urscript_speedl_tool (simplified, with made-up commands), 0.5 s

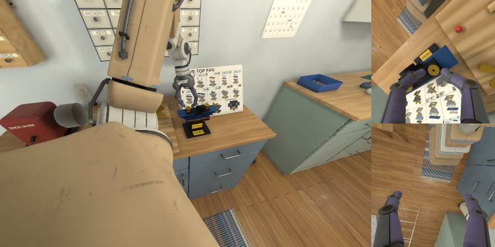R 328 264 -132, 0 100 0, -42 0 91, 126, tips 0 -74 146, 0 74 147. L 10 338 509, 15 98 -10, -92 17 36, 31, tips 0 24 146, 0 -24 147. Base. Head 65 42. Camera 519, 0 67 74, 100 0 0

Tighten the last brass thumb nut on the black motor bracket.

right: speedl(in_tool([0.000, 0.000, 0.000, 0.00, 0.00, 0.00]), a=5)
right: rq_move(0)
right: set_thumb([0.000, 0.000, 0.000])
right: set_index([0.000, 0.000, 0.000])
left: speedl(in_tool([-0.001, 0.005, 0.025, -0.01, 0.00, -1.46]), a=5)
left: rq_move(191)
left: set_thumb([0.000, 0.000, 0.000])
left: set_index([0.000, 0.000, 0.000])
set_base([0.000, 0.000, 0.000])
set_head([0.00, 0.00])
